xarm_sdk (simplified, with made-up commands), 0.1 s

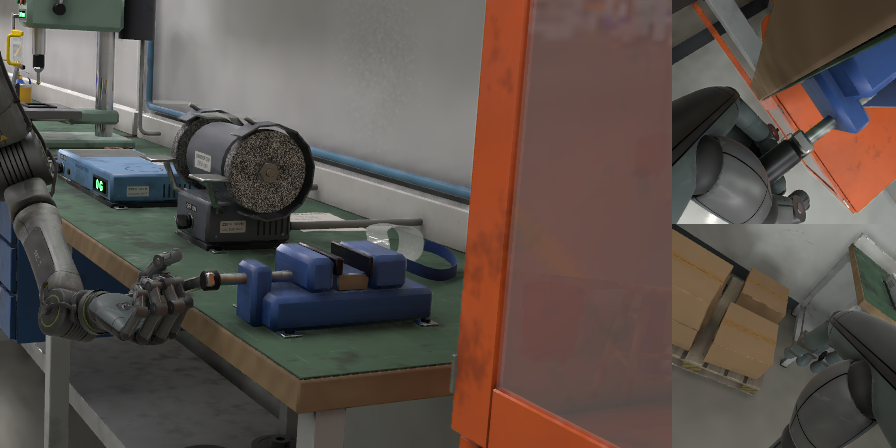R 688 -495 945, 0 0 -100, 100 0 0, 114, tips 18 -13 147, 25 124 148, 5 125 149, -15 125 145, -33 123 122. L 303 604 872, 51 30 81, -72 -37 59, 0, tips 21 -32 147, 24 -36 107, 6 -40 106, -10 -36 101, -22 -39 94. Camera 1780 270 1212, -92 35 -17, 34 94 6
right.set_servo_cartesian([687.7, -495.4, 945.1, -179.9, 0.0, 90.0])
right.set_gripper_position(850)
right.move_thumb(17.7, -12.6, 147.0)
right.move_index(25.1, 124.1, 148.4)
right.move_middle(4.7, 124.6, 149.1)
right.move_ring(-14.9, 125.1, 144.7)
right.move_little(-33.4, 122.9, 122.4)
left.set_servo_cartesian([302.7, 603.9, 871.9, 36.4, 1.7, 118.4])
left.set_gripper_position(0)
left.move_thumb(21.3, -31.9, 147.4)
left.move_index(23.5, -36.4, 106.6)
left.move_middle(6.5, -39.6, 105.7)
left.move_ring(-10.5, -36.4, 101.3)
left.move_little(-22.4, -39.1, 94.0)

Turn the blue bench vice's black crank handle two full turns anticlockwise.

right.set_servo_cartesian([687.7, -495.5, 945.0, -179.9, 0.0, 90.0])
left.set_servo_cartesian([349.4, 610.2, 836.0, 36.6, 1.8, 118.4])
left.set_gripper_position(1)
left.move_thumb(21.3, -32.7, 147.2)
left.move_index(23.0, -37.8, 107.5)
left.move_middle(6.5, -40.1, 105.8)
left.move_ring(-10.7, -36.6, 101.7)
left.move_little(-20.5, -39.3, 94.0)
